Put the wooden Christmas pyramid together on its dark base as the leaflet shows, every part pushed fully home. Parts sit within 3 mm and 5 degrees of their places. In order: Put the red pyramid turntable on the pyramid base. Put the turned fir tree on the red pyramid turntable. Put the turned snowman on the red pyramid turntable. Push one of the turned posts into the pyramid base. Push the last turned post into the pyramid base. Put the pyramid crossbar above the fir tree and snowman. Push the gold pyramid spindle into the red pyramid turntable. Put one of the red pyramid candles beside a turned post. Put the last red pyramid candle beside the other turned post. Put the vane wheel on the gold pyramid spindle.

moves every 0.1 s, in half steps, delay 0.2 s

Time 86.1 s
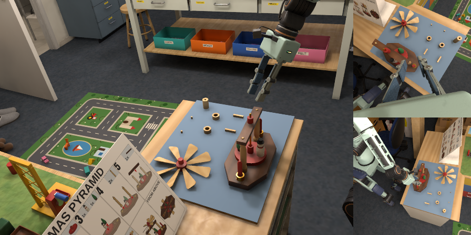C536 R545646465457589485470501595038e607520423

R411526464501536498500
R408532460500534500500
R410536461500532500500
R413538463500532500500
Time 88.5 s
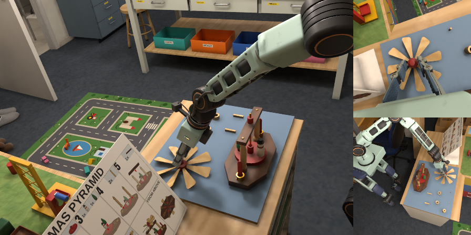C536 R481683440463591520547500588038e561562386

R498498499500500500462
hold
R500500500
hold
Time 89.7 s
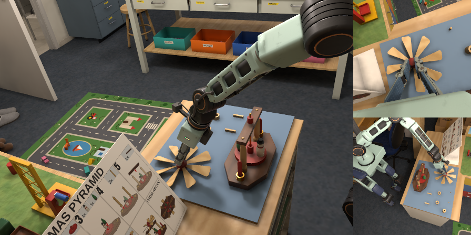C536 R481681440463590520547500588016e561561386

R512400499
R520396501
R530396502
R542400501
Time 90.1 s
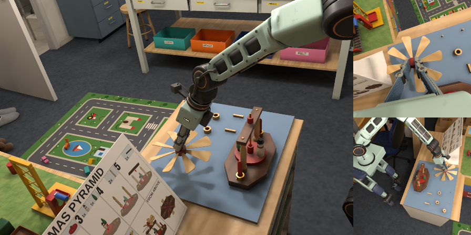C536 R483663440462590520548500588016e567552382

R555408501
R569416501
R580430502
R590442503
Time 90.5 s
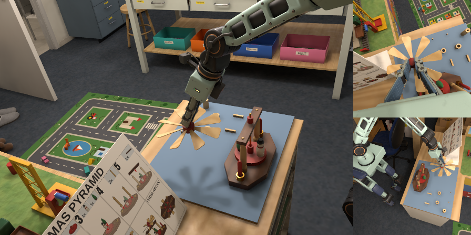C536 R494641440462590520548500588016e579537379

R601456504501500498500
R606470504
R606486502
R606502504
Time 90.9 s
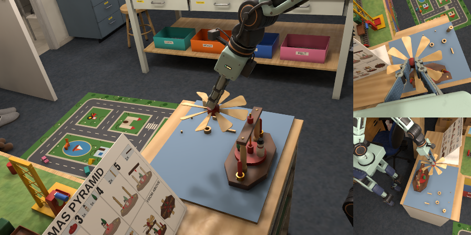C536 R515630440462590520548501588016e598523379

R589516502e559478512
R564524501e534488508
R533520501501500498500e513496506
R512512504
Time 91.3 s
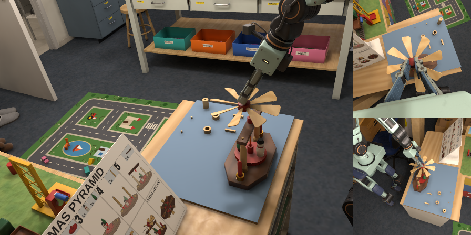C536 R535631440462590520548501588016e615514383

R502508501
hold
hold
hold
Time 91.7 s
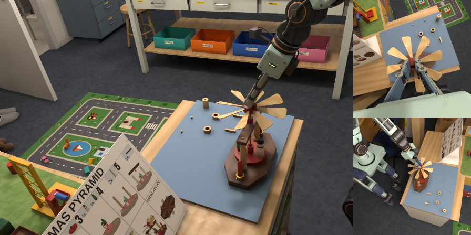C536 R538633441462590520548500588016e617514384

hold
R500506500
R500512500500502500500
R500514500
R501514498
R500514500
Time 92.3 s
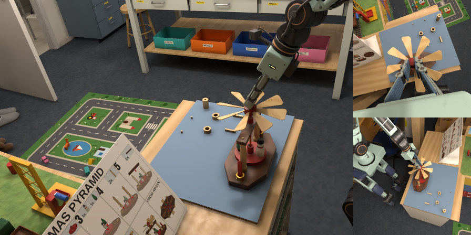C536 R538635441463590520548500588016e616514384

R500514500
R500514500
R500514500
hold
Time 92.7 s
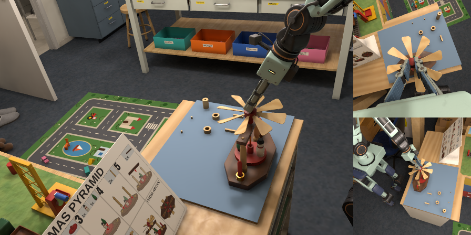C536 R538638440463590520548500588016e613515385

R503506499
hold
hold
R500504500501500498516
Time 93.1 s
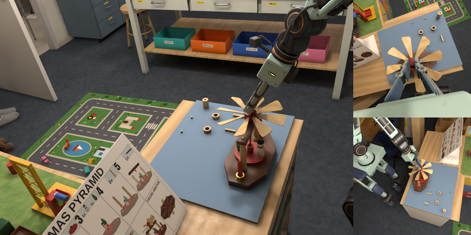C536 R538639441462590520548500588016e613515386

R500502500
hold
hold
hold
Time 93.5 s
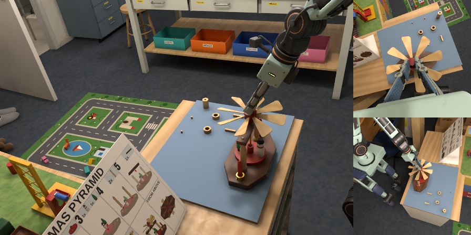C536 R538640440463590521548500588023e612515386

hold
hold
R500476500
R500458500
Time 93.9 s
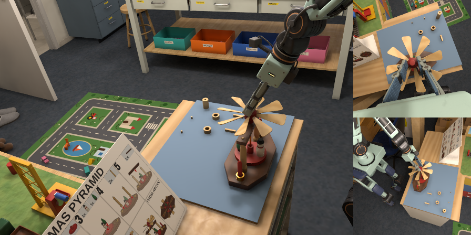C536 R538639440463590521548500588032e612515385

R501470498e513500478
R500492500e492508467
Re479514461
Re477518457
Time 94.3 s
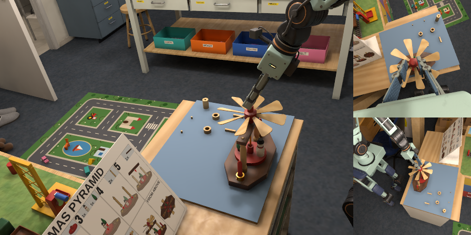C536 R538633441463590521548500588032e616514382

R502502501e476522454
Re473528451
R501500498498500499540e471532450
R503482499498500499540e487524455
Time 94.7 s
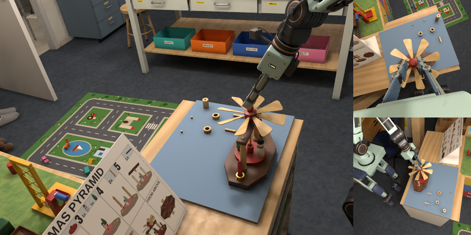C536 R538634441462590521548500588032e611518373

R505458498500500500540
R519436489500500500539
R534424481e549510442
R537428480e541520436
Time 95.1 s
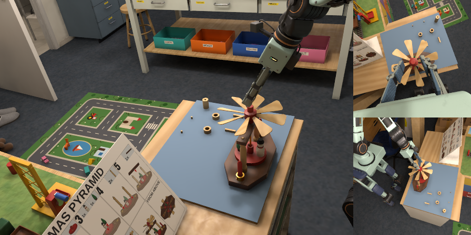C536 R539627440462590520548501588061e609523364

R531444482
R518468491
R508488497501500498500
R502500501
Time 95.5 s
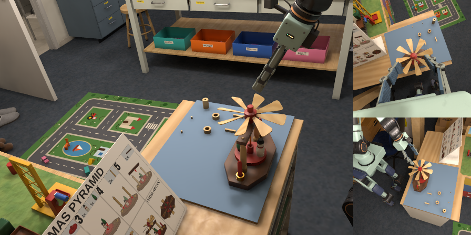C536 R546613436462590520548501588080e619526352

hold
hold
hold
hold
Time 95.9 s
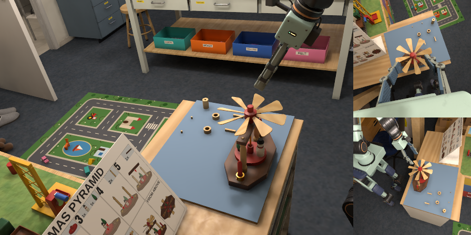C536 R547612435462590520548500588080e620526350

hold
hold
hold
hold
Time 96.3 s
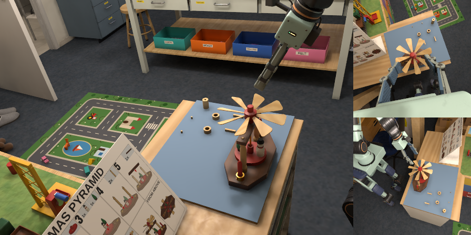C536 R547612435463590520548500588080e620526350

hold
hold
hold
hold
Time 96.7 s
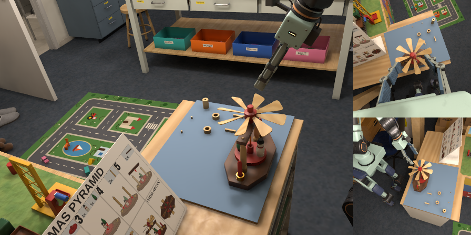C536 R547612435463590520548500588080e620526350

done
